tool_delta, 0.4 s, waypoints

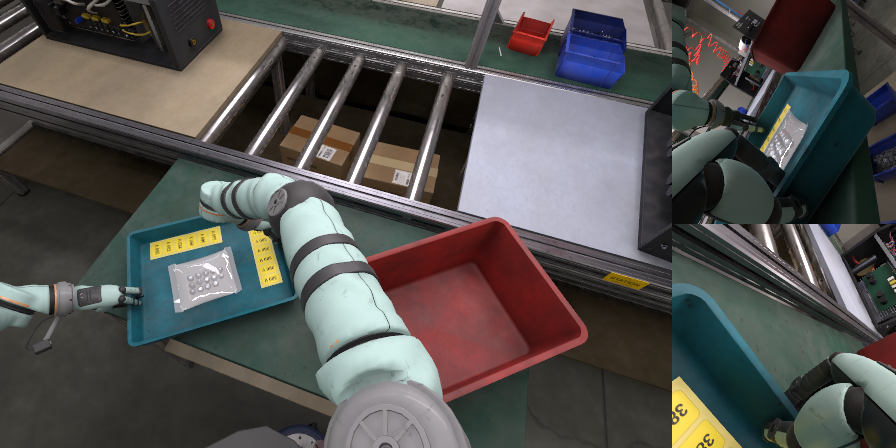R -122 747 442, 4 99 -14, 95 0 30, 0, tips 12 34 104, 17 43 105, 3 44 105. L -421 746 286, 25 93 28, -92 31 -23, 0, tips 13 -33 105, 18 -43 106, 3 -44 105. Camera 774, 1 84 55, 100 -2 0

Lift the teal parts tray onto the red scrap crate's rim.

R497500483500500500501t504529484i498481490m502486491 L497495484500500500501t504470482i497523487m501510494
